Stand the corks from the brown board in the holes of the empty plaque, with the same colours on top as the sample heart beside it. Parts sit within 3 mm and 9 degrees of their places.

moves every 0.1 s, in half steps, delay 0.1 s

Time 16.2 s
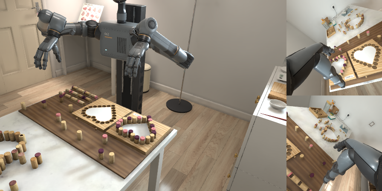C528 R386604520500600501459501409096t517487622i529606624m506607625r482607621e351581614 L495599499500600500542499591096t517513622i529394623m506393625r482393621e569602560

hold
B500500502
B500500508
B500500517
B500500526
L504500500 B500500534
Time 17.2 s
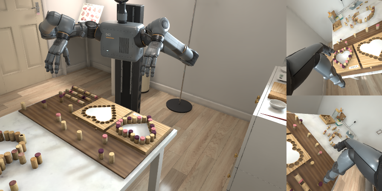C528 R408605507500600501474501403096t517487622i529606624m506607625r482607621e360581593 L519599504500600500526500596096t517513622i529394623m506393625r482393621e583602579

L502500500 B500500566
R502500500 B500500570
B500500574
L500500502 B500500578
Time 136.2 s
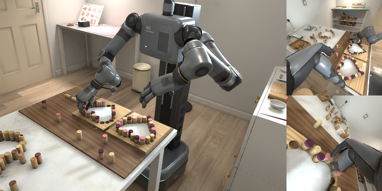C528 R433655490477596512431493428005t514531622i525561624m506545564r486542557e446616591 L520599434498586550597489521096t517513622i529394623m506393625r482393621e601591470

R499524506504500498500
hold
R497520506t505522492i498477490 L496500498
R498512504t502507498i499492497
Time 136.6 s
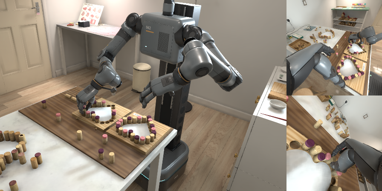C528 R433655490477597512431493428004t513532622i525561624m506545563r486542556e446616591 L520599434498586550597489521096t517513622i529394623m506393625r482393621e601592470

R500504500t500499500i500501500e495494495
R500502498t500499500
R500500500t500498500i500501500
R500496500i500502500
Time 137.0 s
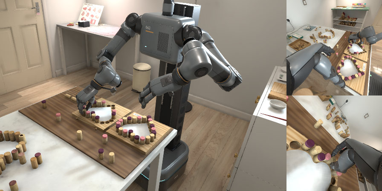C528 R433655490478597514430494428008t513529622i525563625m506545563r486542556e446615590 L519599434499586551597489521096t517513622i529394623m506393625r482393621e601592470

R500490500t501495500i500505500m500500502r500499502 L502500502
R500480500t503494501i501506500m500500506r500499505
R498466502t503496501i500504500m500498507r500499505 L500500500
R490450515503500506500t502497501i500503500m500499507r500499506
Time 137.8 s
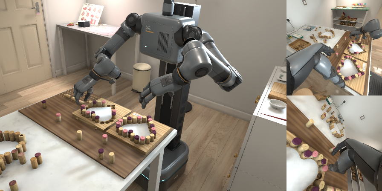C528 R426642500468592521431492428018t516522623i526570625m506544574r487540566e440612597 L520599434499586551597489521096t517513622i529394623m506393625r482393621e601592470

R430504607524504531500e473476576
R430514607524502533500e479474577
R434528605524502533500e485474576
R441550592521504528500e495482561
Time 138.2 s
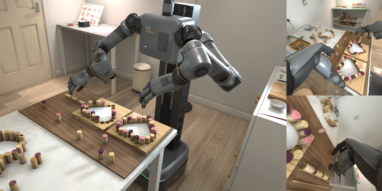C528 R411643524448577536432488428019t517522623i526570625m506544575r487540567e435606614 L519599434499586551597489521096t517513622i529394623m506393625r482393621e601592470

R451564574517504522500e501490544
R471556544510502515500
R486538520
R497520504502500502500
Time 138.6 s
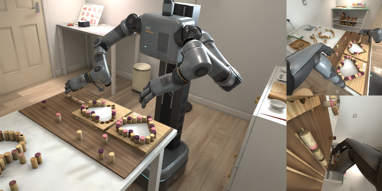C528 R401654538438564545433485428019t517522623i526570625m506544575r487540567e436605621 L519599434499586551597489521096t517513622i529394623m506393625r482393621e601592470

hold
hold
hold
R498506502
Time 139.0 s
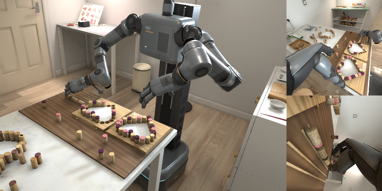C528 R401656538438564545433486427019t517522623i526570625m506544575r487540567e436606620 L520599434499586551597489521096t517513622i529394623m506393625r482393621e601592470

R498514502498500500500t500503500i500499500
R500520502t500505500i500496500
R500520500
R500516500t500504500i500496500
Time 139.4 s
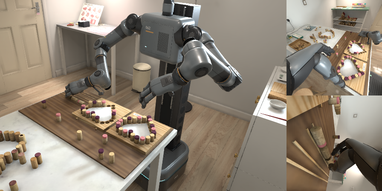C528 R401659539438564545433485428013t517526623i525567625m506544575r487540567e437607620 L520599434499586551597489521096t517513622i529394623m506393625r482393621e601592470

R500512500t500504500i500496500
Ri500496500
R500502500t500503500i500496500
Rt500504500i500498500
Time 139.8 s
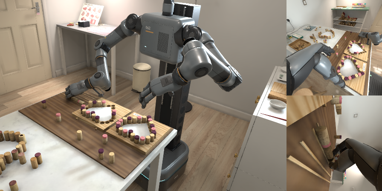C528 R401661539438564545433485428008t517529624i525564625m506544575r487540567e437607620 L520599434499586551597489521096t517513622i529394623m506393625r482393621e601592470

Rt500502499
R500498500t501506498i500494498m500500498r500500498
R502484500500498498500t501509497i499490496m500500497r500500497
R510466497497498492500
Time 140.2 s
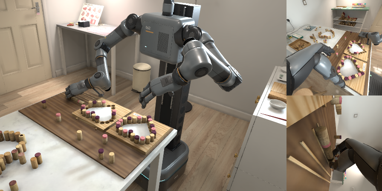C528 R401660538438564544433485427006t517530623i525562624m506544573r487540565e437607621 L519599434499586551597489521096t517513622i529394623m506393625r482393621e601592470

R529438486494494481500t501509498i499491497m500500497r500500497
R549416476488490465500t502509498m500500497r500500497e484472516
R569406468484486452500m500500497
R582410462481484442500m500500497r500500497
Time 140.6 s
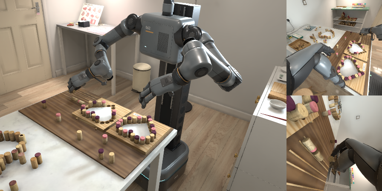C528 R412644533453581534436495423006t516531623i525562624m506544570r487540562e434602624 L520599434499586551597489521096t517513622i529394623m506393625r482393621e601592470

R585432457481482440500
R585458457481482440500m500500497r500500497
R585480455478482438500e510516497
R585496455478484438500m500500497r500501498
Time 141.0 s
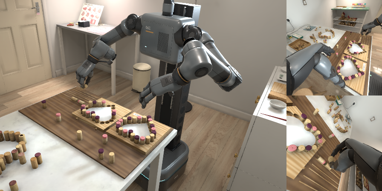C528 R432634523491598516448509415006t516531623i525562624m506544566r487540558e435603624 L520599434499586551597489521096t517513622i529394623m506393625r482393621e601592470

R585504455478484438500
R587508455478482436500
R585518455480482438500m500501498r500501499
R583532454481484440500
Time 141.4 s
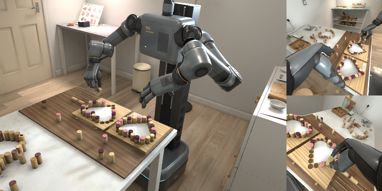C528 R452636513536593503466516407006t516531623i525562624m506544564r487541557e440611621 L520599434499586551597489521096t517513622i529394623m506393625r482393621e601592470

R574554459481486446500
R560570466485488456500
R538562479491494473500
R517544492497498488500
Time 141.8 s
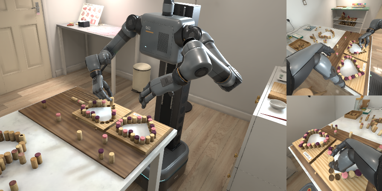C528 R466647505563577498480514403006t516531623i525562624m506545563r487542557e448619619 L520599434499586551597489521096t517513622i529394623m506393625r482393621e601592470

R506524497
hold
hold
hold
R498506502506500501500
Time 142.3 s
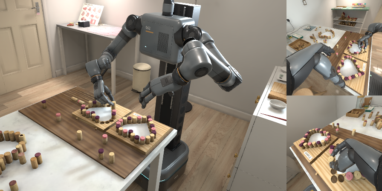C528 R467650505564577498480514403006t516531623i525562624m506545563r487542557e449619619 L520599434499586551597489521096t517513622i529394623m506393625r482393621e601592470

R498512502510500503500
R498514500
R500512498
R500512500
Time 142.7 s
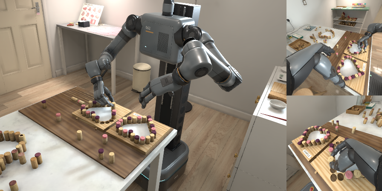C528 R467652505563577501480518404006t516531623i525562624m506545563r487542557e449619617 L520599434499586551597489521096t517513622i529394623m506393625r482393621e601592470

R500512500
R500510500
hold
hold
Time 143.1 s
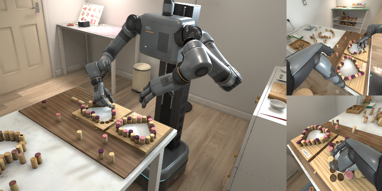C528 R467653505564577501480518404006t517530623i525562624m506545563r487542557e449619617 L520599434499586550597489521096t517513622i529394623m506393625r482393621e601592470

hold
R500504502t502507498i500494498r500501500
R500502502t501502500i500498500
Rt500499500i500501500r500499500
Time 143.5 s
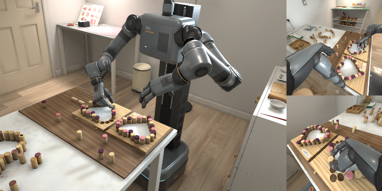C528 R467654505563577501480518404007t517530623i525562624m506545563r486542557e449619617 L520599434499586551597489521096t517513622i529394623m506393625r482393621e601592470

R500502500500500504500t500498500i500501500r500499500
R504498502501500522500t500498500i500502500
R508492501501498542500t500498500i500502500
R514488500502498564500t500494500i501506500m500500502r500500502
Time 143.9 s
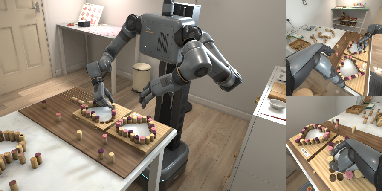C528 R467654505554584502478516404010t517528623i525565624m506545563r487542557e448619617 L519599434499586551597489521096t517513622i529394623m506393625r482393621e601592470

R516488500499498579500t500492500i501508500m500499506r500499505
R518488498498498581500m500500506r500499507
R520492498499498575500m500500506
R516494498499500561500m500500506r500500505
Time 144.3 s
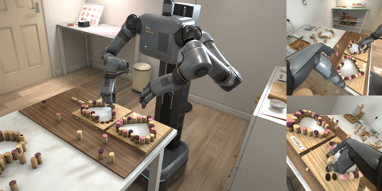C528 R469652505501600502474503403021t517521623i526572624m506544569r487540562e449620611 L520599434499586551597489521096t517513622i529394623m506393625r482393621e601592470

R510496499499500544500
R504500502501500522500m500499504
R500500502501498508500m500500502r500500501
hold
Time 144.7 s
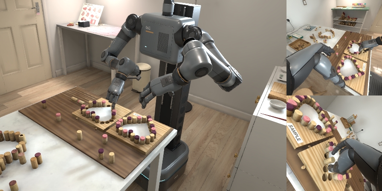C528 R470651505474597502475496403022t517520623i526573624m506544574r487541566e449621607 L520599434499586551597489521096t517513622i529394623m506393625r482393621e601592470

R500500500500500500500
Rt500502500i500499500
R498502500t500504500i500496500
R496504498
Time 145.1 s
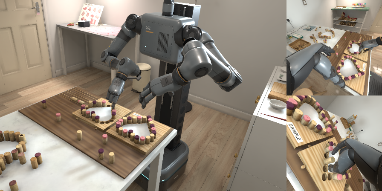C528 R469651505474596502475495403020t517522623i526572624m506544575r487540566e449621607 L520599434499586551597489521096t517513622i529394623m506393625r482393621e601592470

Rt500504500
Rt500503500i500497500
Rt500503500i500497500
Rt500503500i500497500
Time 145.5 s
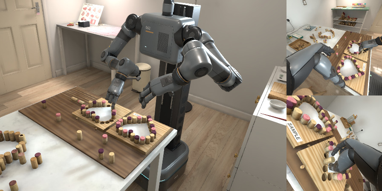C528 R469652505474597502475496403014t517526623i525568624m506544575r487540566e449621607 L520599434499586551597489521096t517513622i529394623m506393625r482393621e601592470

Rt500503500i500497500
Rt500503500i500497500
Rt500503500i500497500
Rt500498500i500497500
Ri500497500
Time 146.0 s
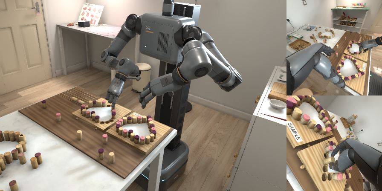C528 R469652505474597502475495403010t517527623i525563625m506544575r487540566e449621607 L520599434499586551597489521096t517513622i529394623m506393625r482393621e601592470

R500502500t500499500i500501500
R500512502t501510498i500493498m500500499r500500499
R499522506t502521494i499483493m500500497r500500497
R499526506t503530489i498473487
R499526506t504529488i498472486m500500497r500500497
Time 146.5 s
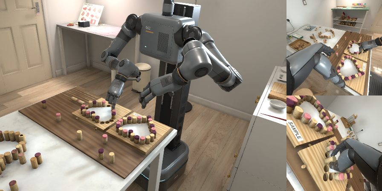C528 R469654505474596502475495403006t516531623i525562624m506544573r487541564e450621609 L520599434499586551597489521096t517513622i529394623m506393625r482393621e601592470

R498520504t506528489m500500497r500500497
Rm500500497
Rm500500497r500500497 L498500500
R497512504t508527489m500500497r500500497
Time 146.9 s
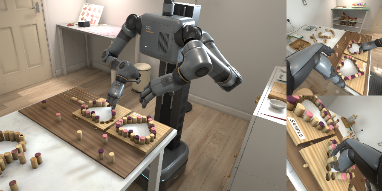C528 R469656505474597501475494403004t514532622i525561624m506544569r487541561e450621609 L520599434499586551597489521096t517513622i529394623m506393625r482393621e601592470

Rt506521493i498479491r500500498
R498508502t502507498i499492498m500500501r500500501
R500506498t500499500i500501500r500500502 L498500500
R500504498t500499500i500501500
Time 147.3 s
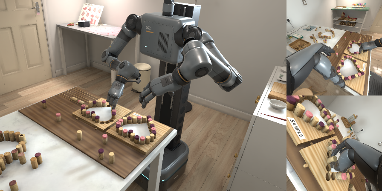C528 R469656505474597502475495403006t513530622i525562624m506544569r487540560e450621609 L520599434499586551597489521096t517513622i529394623m506393625r482393621e601592470

R500500500t500499500i500502500
R500496500502500500500t501498500i500502500
R500492500t501496500i501504500 L502500500
R500480500
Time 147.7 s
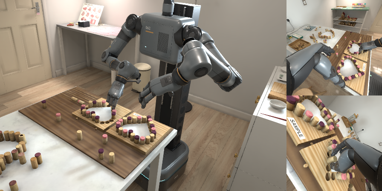C528 R469655505474597503475496403010t513528623i525565624m506544569r487541561e450621608 L519599434499586551597489521096t517513622i529394623m506393625r482393621e601592470

R500466500t501496500i500503500m500500502r500500502
R496446502500500498500t502496501i500503501m500500504r500500504
R487436506497502494500m500500504r500500504
R462452517494508487500t502498501m500500503r500500504
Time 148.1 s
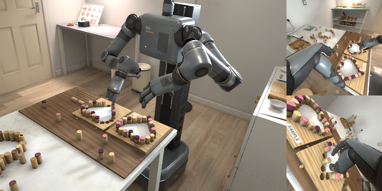C528 R468645505476597502475496403017t515523623i526569625m506544573r487540564e449620607 L520599434499586551597489521096t517513622i529394623m506393625r482393621e601592470

R433478530493516477500i500501500m500500502e485482558
R409494543490522469500
R391500551487524463500
R386502554485524461500 L498500500
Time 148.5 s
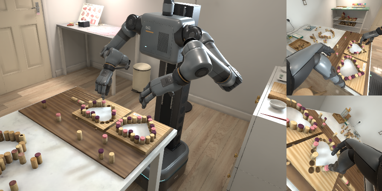C528 R450642514498600497460496409018t516522624i526570625m506544574r487540566e447616624 L520599434499586551597489521096t517513622i529394623m506393625r482393621e601592470

R388502554487526461500
R387504552487526461500 L500500500
R387508552487526461500
R388516554487526459500
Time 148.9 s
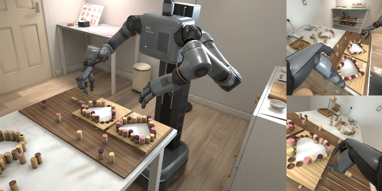C528 R427643525526595485442502418018t516522624i526570625m506544574r487540566e448610640 L519599434499586551597489521096t517513622i529394623m506393625r482393621e601592470

R394528553487524461500
R407550546488522467500
R426566537491518473500
R456558521494512483500
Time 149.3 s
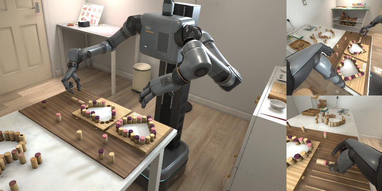C528 R407653535546584470432512428018t516522624i526570625m506544574r487540566e450609643 L519599434499586551597489521096t517513622i529394623m506393625r482393621e601592470

R481538508
R496518502500502500500
hold
hold
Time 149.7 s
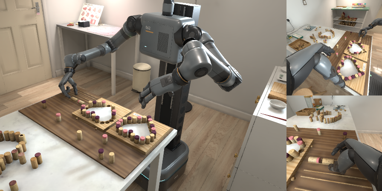C528 R405658536548582468430513430018t516522624i526570625m506544574r487540566e450610642 L519599434499586551597489521096t517513622i529394623m506393625r482393621e601592470

hold
R500508498
R502514496500498502500t501504500i500498500
R502516496t501506500i500495500
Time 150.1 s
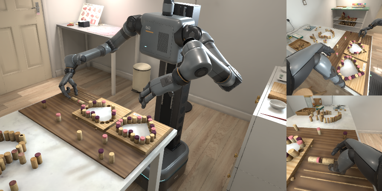C528 R405659535547582469431513429017t516523624i526570625m506544574r487540566e451611642 L519599434499586551597489521096t517513622i529394623m506393625r482393621e601592470

R500516500
R500516500t500505500i500495500
R500512500t500504500i500495500
R500506500t500504500i500495500
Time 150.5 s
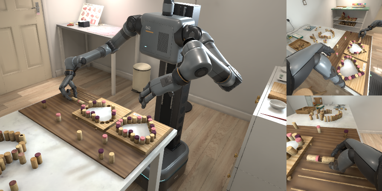C528 R405662535547582469431513429009t517529624i525564625m506544574r487540566e451611641 L519599434499586551597489521096t517513622i529394623m506393625r482393621e601592470

Rt500499500i500495500
Rt500504499i500497499
Rt500508498i499494498m500500498r500500498 L500500500
R500500500t501513497i500492497m500500497r500500497
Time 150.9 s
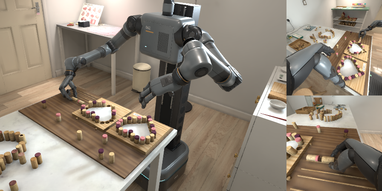C528 R405663535547582469431513429008t517529624i525562625m506544574r487540566e451611641 L519599434499586551597489521096t517513622i529394623m506393625r482393621e601592470

R500486500t501512497
R502468500t501512497i499490497m500500497r500500497
R512440497503498508500t502509497i499491497m500500497r500500497
R529416490508496519500t502506499i499494499m500500497
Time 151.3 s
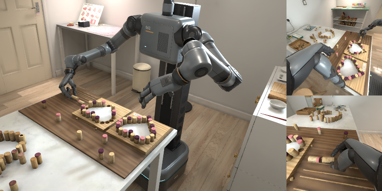C528 R406656535546584470431512429006t515531623i525562625m506544570r487541562e450610642 L519599434499586551597489521096t517513622i529394623m506393625r482393621e601592470

R554406481517492538500t503505499m500500497r500500497
R577412473522488552500t503506499i500493498m500500497
R591436467525486557500t502508498i499492497m500500497r500501498
R595462466528486561500t502509498i499491497m500500497r500501498
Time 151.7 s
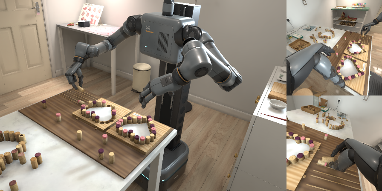C528 R420638530515598486435499424007t517530624i525562625m506544566r487541559e447606643 L520599434499586551597489521096t517513622i529394623m506393625r482393621e601592470

R595482466528486563500t502511497i499491497
R594494464528486563500t502512497i499490497m500501498r500501498
R596498464528486563500
R597502466528486563500r500501499
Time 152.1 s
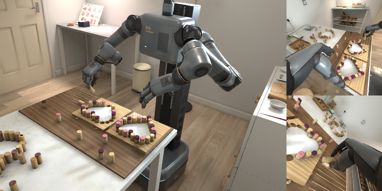C528 R439636524468595506446487417006t516531624i525562625m506545564r487542557e443612626 L519599434499586550597489521096t517513622i529394623m506393625r482393621e601592470

R599504468528486563500t503511497
R595508470528486561500
R584516476525488555500e541534404
R568524480519490544500e555540441
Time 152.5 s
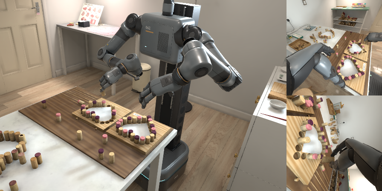C528 R457636517428568517462483409006t516531623i525562625m506545564r486543557e447619601 L520599434499586551597489521096t517513622i529394623m506393625r482393621e601592470

R541526489511494525500e545530476
R518524498505498511500e526518499 L498498502
R504516502t503509498i499491497e513508505
Rt503505499i499494498
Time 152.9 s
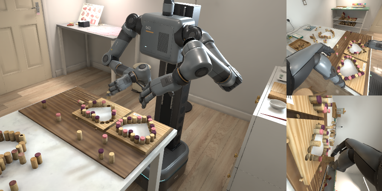C528 R463641516420556519467484407006t516531624i525562625m506545564r486543557e454623598 L519599434499586551597489521096t517513622i529394623m506393625r482393621e601592470

R500500498500498498500t503504499i500495498m500499502r500500501 L502500500
Rt502505499r500499502
R500500500m500499503
R498502502r500499502
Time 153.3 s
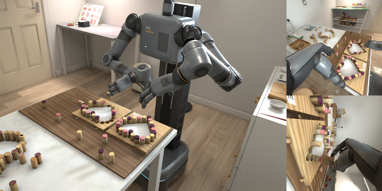C528 R463641516420557518467484407007t518530624i525562625m506544566r487542558e454623598 L520599434499586551597489521096t517513622i529394623m506393625r482393621e601592470

R496508502
R496518500e514510512
R498534500e525518521
R500544502
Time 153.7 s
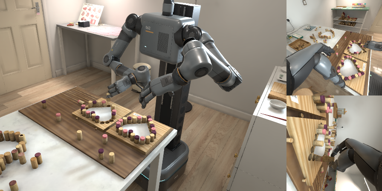C528 R463645516420557518467484407007t517530624i525562625m506544567r487541560e457625601 L520599434499586551597489521096t517513622i529394623m506393625r482393621e601592470

R500536502500500500500
R498524500
R500514498
R500512500
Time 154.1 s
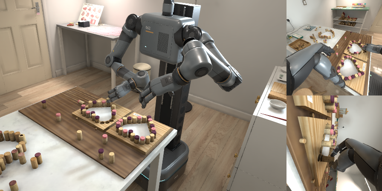C528 R462651516420557519467484407007t517530624i525562625m506544567r487541560e458626602 L520599434499586551597489521096t517513622i529394623m506393625r482393621e601592470

R500510500 L500500500
R500510500
Rt502507498
Rt502508498i499493498
